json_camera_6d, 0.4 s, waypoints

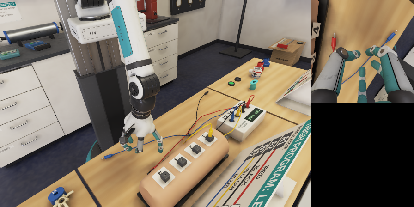R -66 149 669, -14 79 59, -20 -61 77, 38, tips 0 -20 147, 25 -8 147, 18 25 147, -18 24 147, -82 -26 146. Base. Camera 581, -6 -81 -58
{"arm": {"position": [-0.066, 0.149, 0.669], "rotation": [-0.969, 0.007, -0.245, -0.199, -0.607, 0.769], "gripper": 0.038, "thumb": [0.000, -0.020, 0.147], "index": [0.025, -0.008, 0.147], "middle": [0.018, 0.025, 0.147], "ring": [-0.018, 0.024, 0.147], "little": [-0.082, -0.026, 0.146]}, "base": [0.000, 0.000, 0.000]}

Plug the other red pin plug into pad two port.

{"arm": {"position": [-0.069, 0.171, 0.662], "rotation": [-0.978, 0.038, -0.206, -0.188, -0.598, 0.779], "gripper": 0.038, "thumb": [0.000, -0.020, 0.147], "index": [0.025, -0.008, 0.147], "middle": [0.018, 0.024, 0.147], "ring": [-0.018, 0.025, 0.147], "little": [-0.091, -0.029, 0.144]}, "base": [0.000, 0.000, 0.000]}
